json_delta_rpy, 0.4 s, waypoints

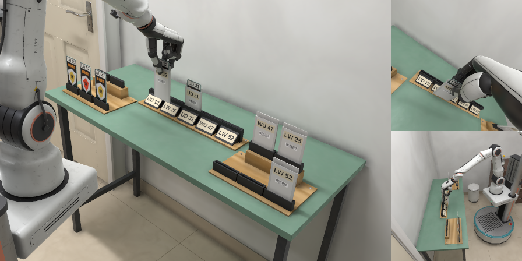R 672 -58 211, 5 -3 -100, 94 -34 6, 0, tips 22 56 176, 35 76 178, 11 77 178, -13 58 83, -29 55 77. Base. Camera -580 -690 770, 81 32 -50, 39 -92 5

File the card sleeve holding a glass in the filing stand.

{"arm": {"position": {"x": 107.0, "y": 71.8, "z": -5.4}, "rotation": {"roll": 0.2, "pitch": -0.6, "yaw": -0.4}, "thumb": {"thumb_x": 4.1, "thumb_y": 38.9, "thumb_z": -18.7}, "index": {"index_x": -6.2, "index_y": -18.3, "index_z": -8.6}, "middle": {"middle_x": -4.0, "middle_y": -18.0, "middle_z": -9.1}, "ring": {"ring_x": -0.3, "ring_y": 0.4, "ring_z": -1.0}, "little": {"little_x": 1.0, "little_y": -0.1, "little_z": 0.5}}, "base": {"forward": 0.0, "left": -0.1, "turn_left": 0.0}}
